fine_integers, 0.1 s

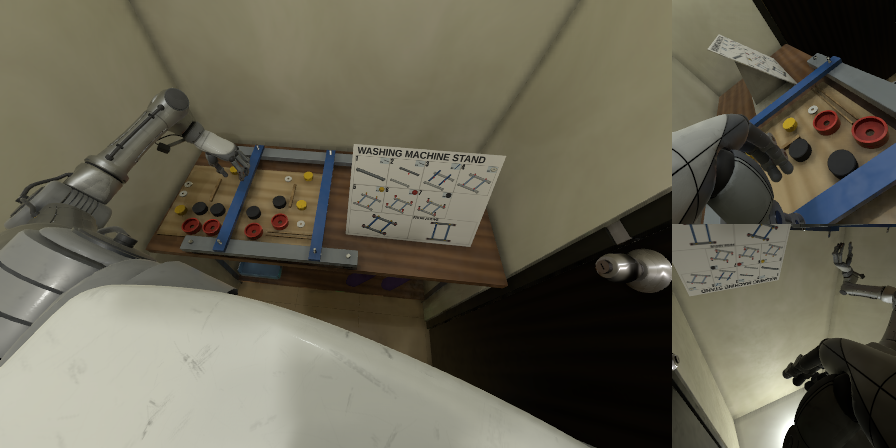R 80 -290 192, 44 -35 82, 52 85 9, 104, tips 9 -10 133, 25 112 135, 7 113 135, -11 113 131. L 497 552 137, 0 0 -100, -28 96 0, 42, tips 14 -22 134, 25 -80 136, 7 -80 136, -11 -81 131. Base. Camera 114 29 718, 49 20 -85, 38 -93 0
8004,-28979,19224,2443,5585,-5006,10370,875,-1006,13304,2488,11235,13488,650,11276,13531,-1136,11319,13131,49730,55204,13655,-4441,31062,-45,4233,1378,-2151,13430,2476,-7993,13598,697,-8014,13559,-1149,-8060,13113,0,0,0

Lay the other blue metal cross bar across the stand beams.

7976,-29016,19221,2457,5574,-5001,10370,877,-993,13309,2491,11221,13493,655,11266,13535,-1140,11305,13136,49717,55169,13153,-4438,31063,-44,4285,1338,-2167,13427,2480,-7934,13595,685,-7994,13553,-1145,-8002,13138,-2,2,4
